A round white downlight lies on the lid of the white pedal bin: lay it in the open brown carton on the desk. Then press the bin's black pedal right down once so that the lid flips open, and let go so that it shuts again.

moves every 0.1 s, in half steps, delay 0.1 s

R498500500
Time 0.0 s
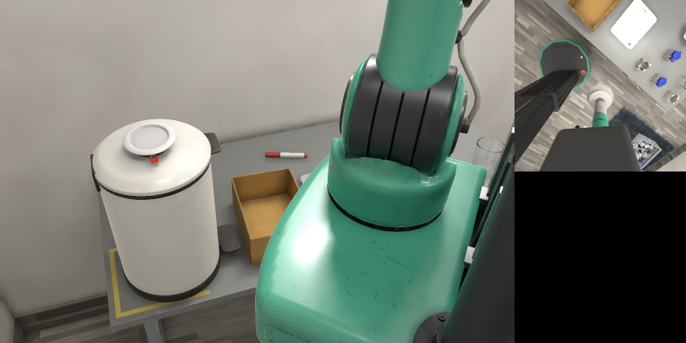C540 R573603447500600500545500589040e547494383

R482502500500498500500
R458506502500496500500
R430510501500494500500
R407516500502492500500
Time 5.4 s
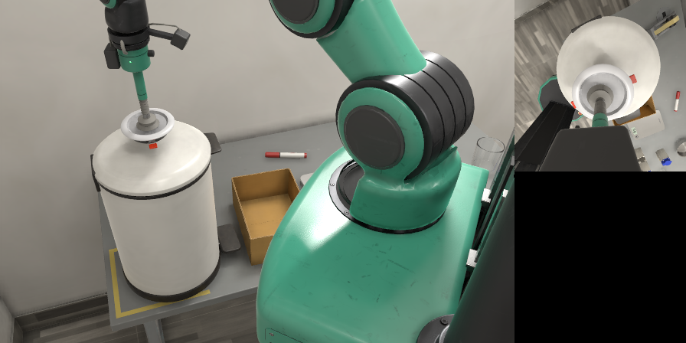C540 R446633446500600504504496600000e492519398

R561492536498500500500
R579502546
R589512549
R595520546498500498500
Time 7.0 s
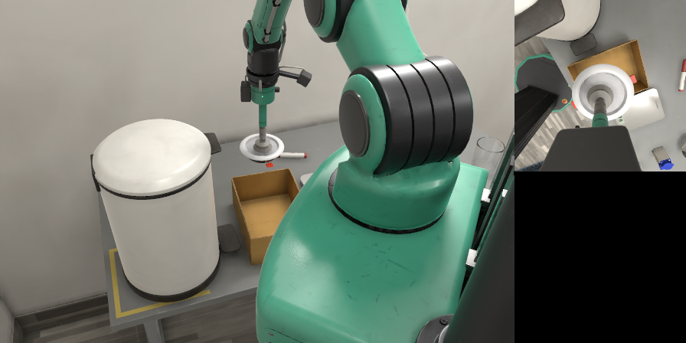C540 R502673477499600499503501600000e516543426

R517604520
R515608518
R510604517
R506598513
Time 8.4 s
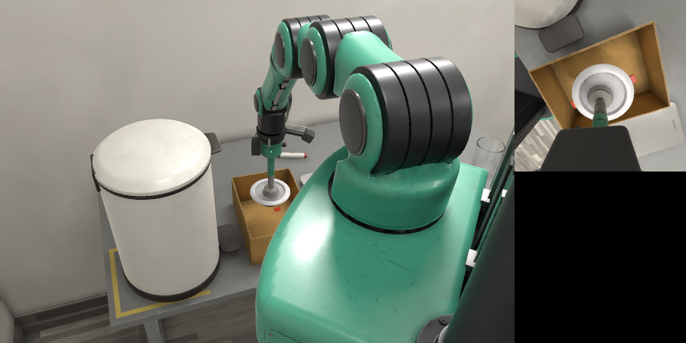C540 R507711482500600499503501600000e519585429

hold
hold
hold
hold
R499506504
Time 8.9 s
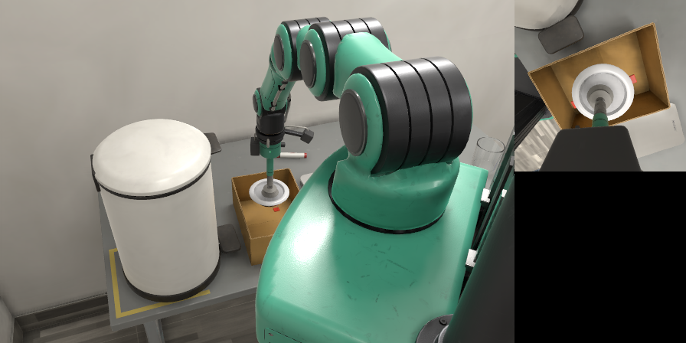C540 R506712482500600499503501600000e518586429

R499516504e501508504
R499532504e501522504
R500546502e501536504
R501554504e500548502
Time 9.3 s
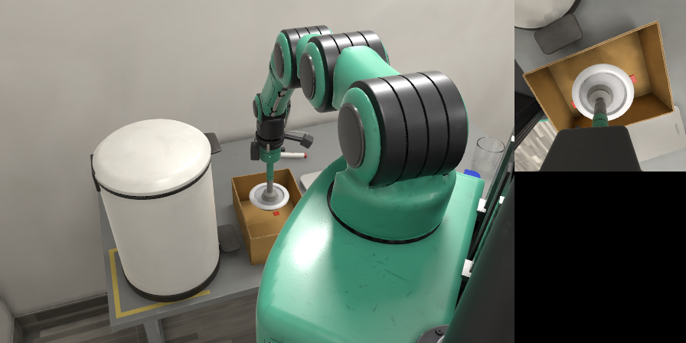C540 R506718482500600499503501600000e518592429

R500562502e502558498
R499552504e500548498
R499544504e500538502
R499544504e500538502
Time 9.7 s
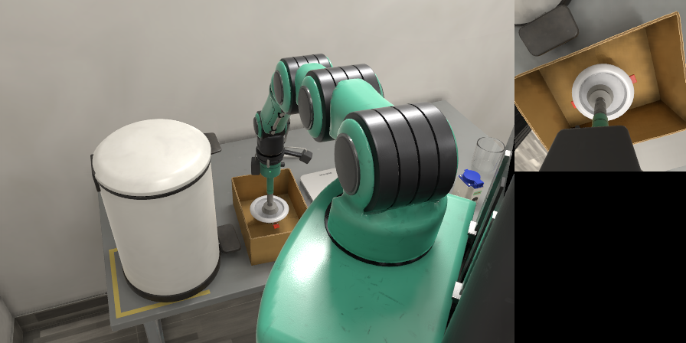C540 R506729482500600499503501600000e519603429

R498544502e500538502
R499542504e500534502
R499534504e499524504
R500522502e501512504
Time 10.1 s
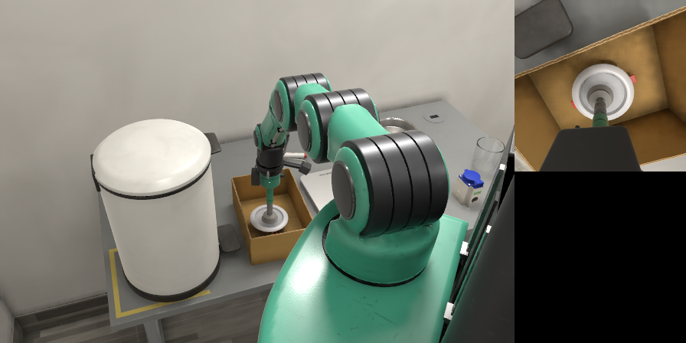C540 R506738482500600499503501600000e518612429

hold
hold
hold
hold
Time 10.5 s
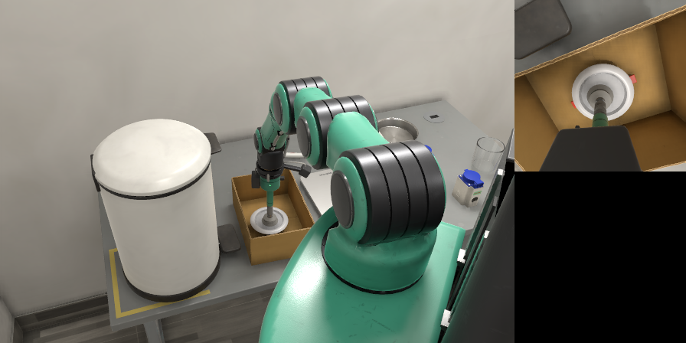C540 R506738483500600499503501600000e518612429

R498504502498500500530
hold
hold
hold
R500498500
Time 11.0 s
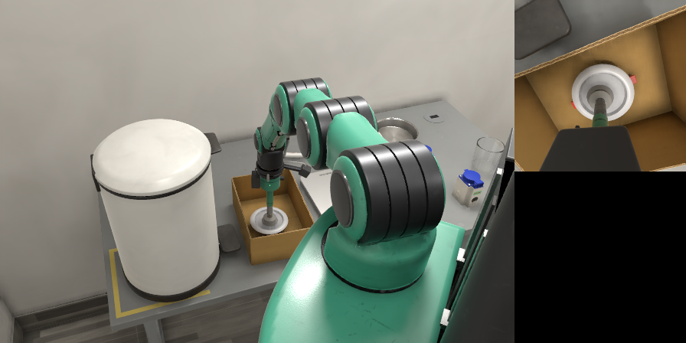C540 R506739483500600499503501600040e519613429

hold
R501496496
R499486496
R497470496
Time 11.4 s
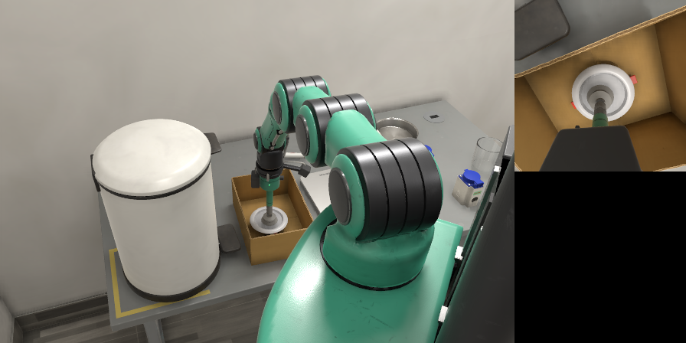C540 R506739483500600499503501600040e518612430

R491444491500500502500
R484424484499500506500
R471410480495500511500
R460410475492500513500
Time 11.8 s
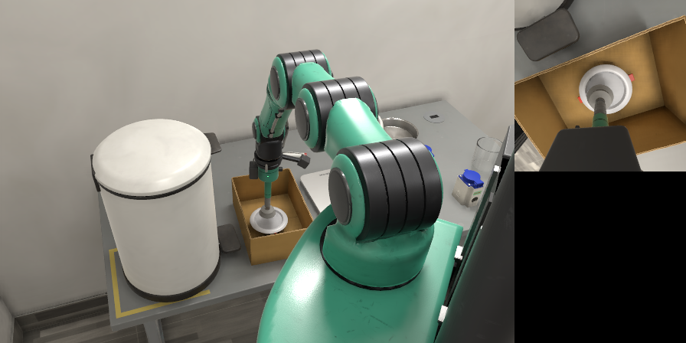C540 R504728481498600499503501600040e518598431

R450420472492500513500
R439440468492500515500
R429462465492500517500
R425478466490500517500
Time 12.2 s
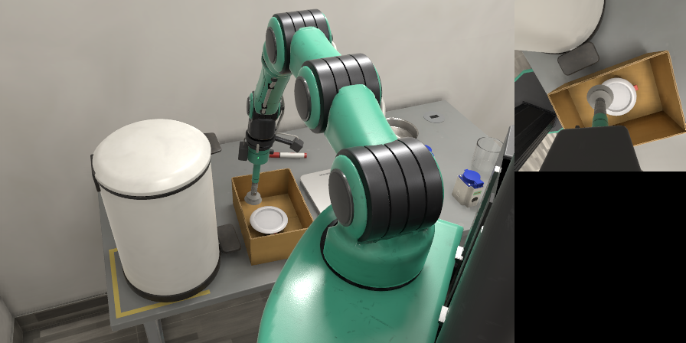C540 R491711475486599494503507600040e514580429

R441504468492500513500
R460526471495500511500
R478552473497500506500
R489566475499500504500
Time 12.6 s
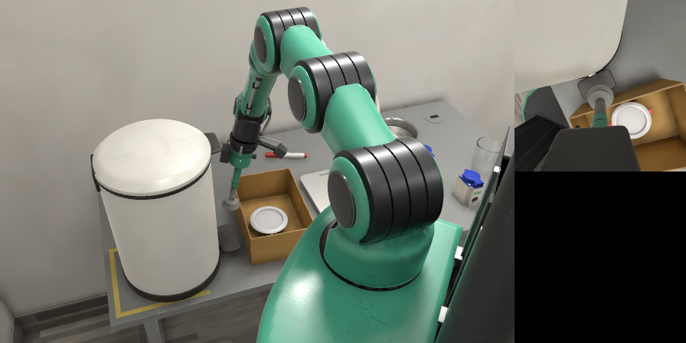C540 R479713468478597489502512599040e511585428

R497562480
R503546492
R504524497
R502508498
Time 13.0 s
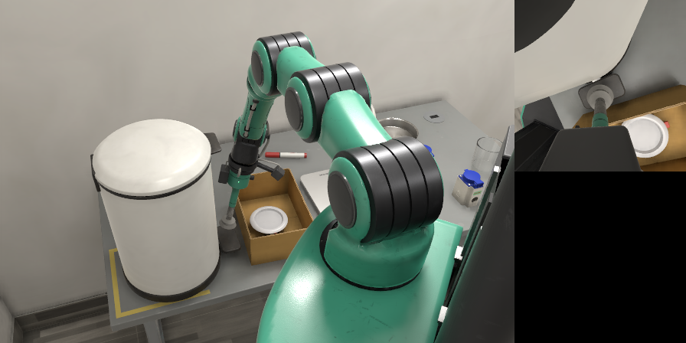C540 R479725465477597488502513599040e510594429

hold
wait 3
R502498498
R503496496
R503494496
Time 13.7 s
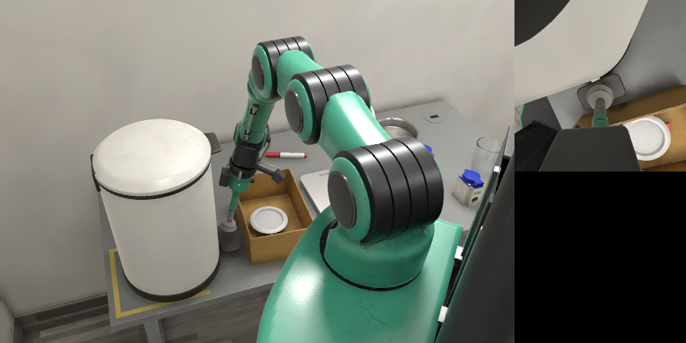C540 R479726465477597489502512599040e510593429

hold
R502498498
hold
R500500498
R500516498
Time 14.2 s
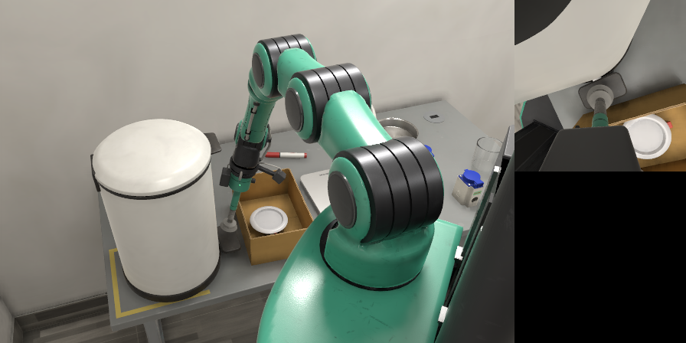C540 R479725465477597489502512599040e510593429

R497538496
R495552495
R494554497
R496552497
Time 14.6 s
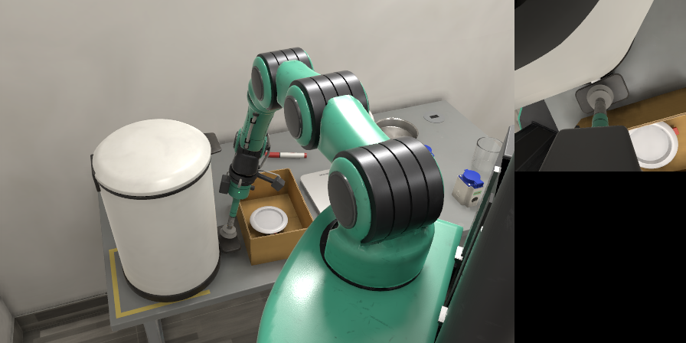C540 R478732464477597488502513599040e510600428

R498550498
R502548498
R506550497
R505554495
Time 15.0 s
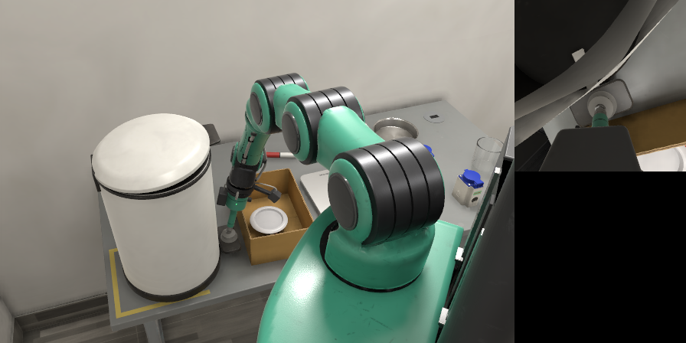C540 R477741464477597489502512599040e509610427

R503552496
R503542494
hold
hold
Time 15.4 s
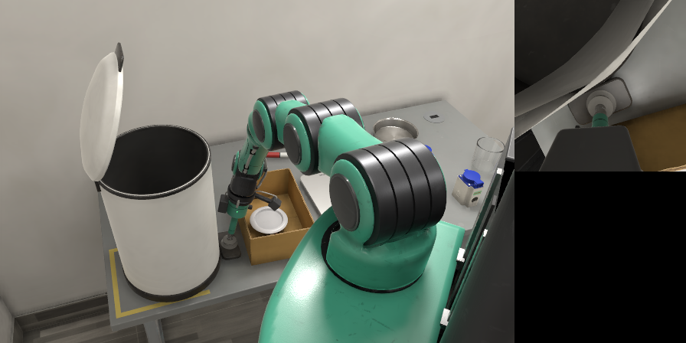C540 R477747464477597490503511599040e510617425

hold
hold
hold
R503504496
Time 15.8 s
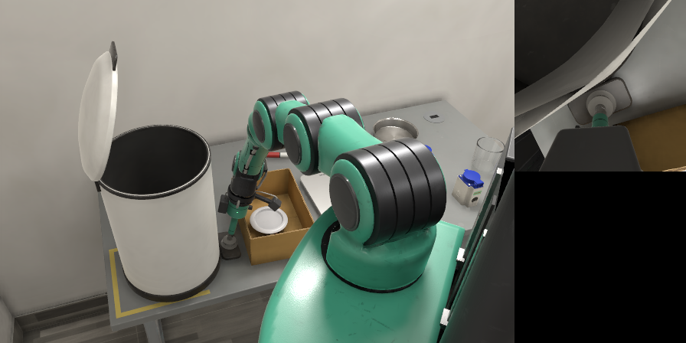C540 R477747464477597490503511599040e510617425

R503488496
R503470494
R501458496
R504452497
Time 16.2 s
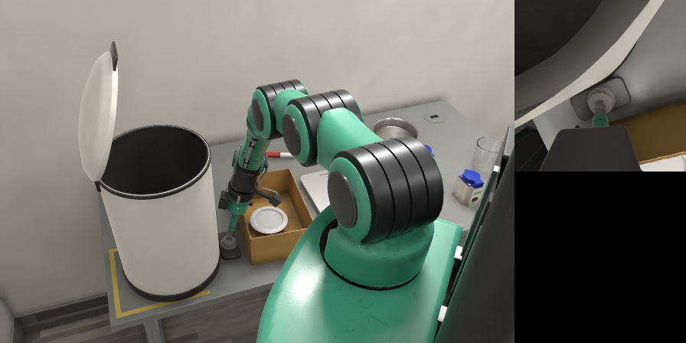C540 R477741464477597489502512599040e510610427

R508446503
R510438503
R512428502
R521412507
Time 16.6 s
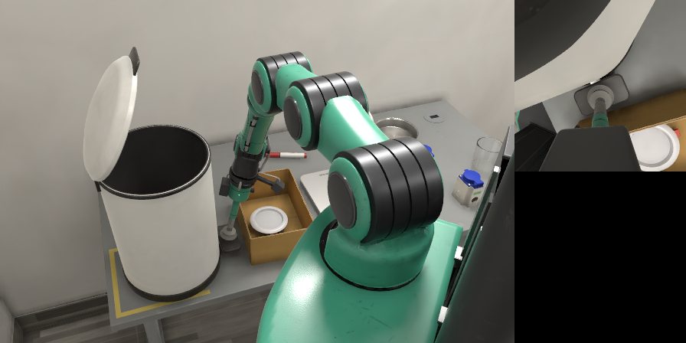C540 R479728465477597489502512599040e510596428

R532404512
R543404520
R549416522
R551430521
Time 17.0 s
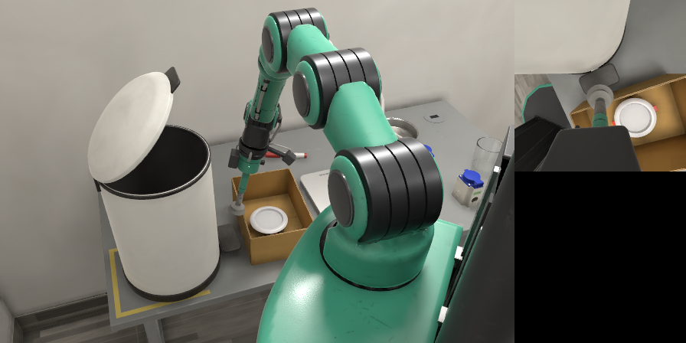C540 R486711468477597489502512599040e514582429

R551446517
R544460514
R532472512
R517482506
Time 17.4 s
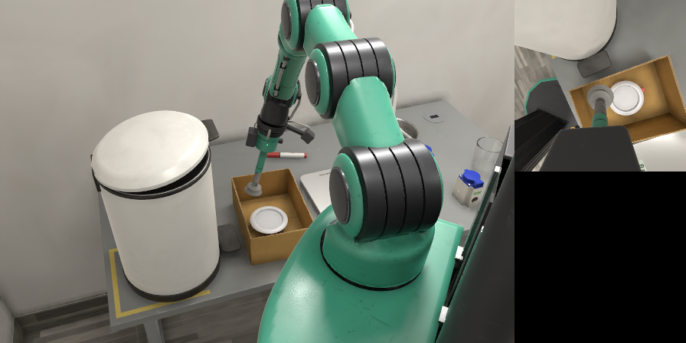C540 R497700472477597489502512599040e522572428

hold
hold
hold
hold
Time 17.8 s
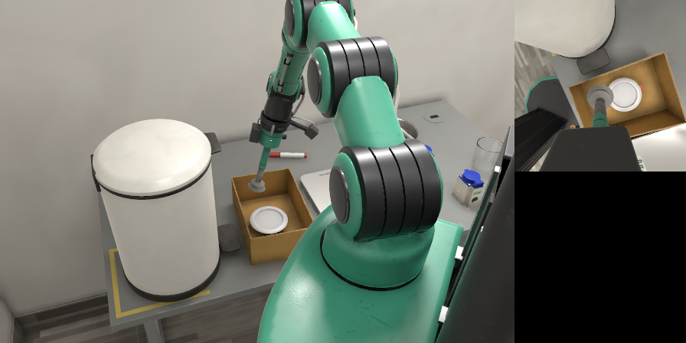C540 R497699473477597489502512599040e523572428

hold
hold
hold
hold
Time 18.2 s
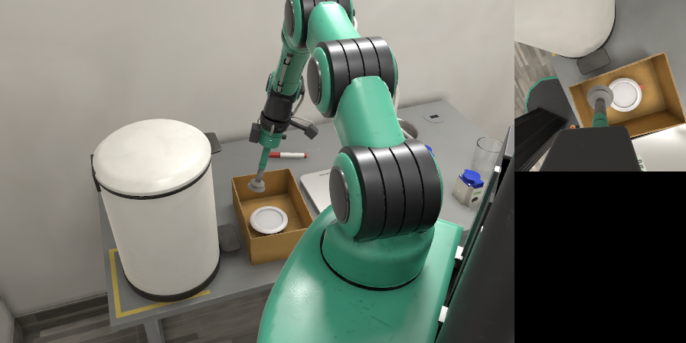C540 R497699473477597489502512599040e523572428

hold
hold
hold
hold
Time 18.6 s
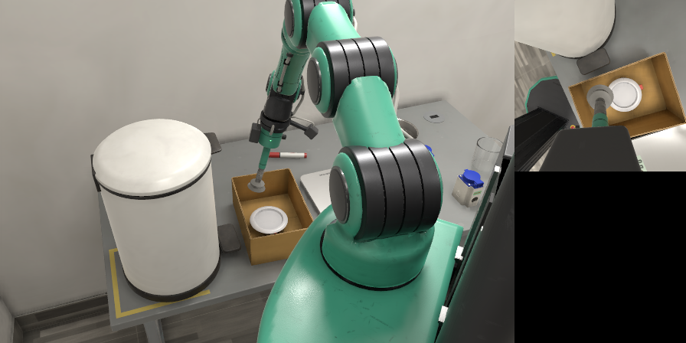C540 R497699473477597489502512599040e523572428

done
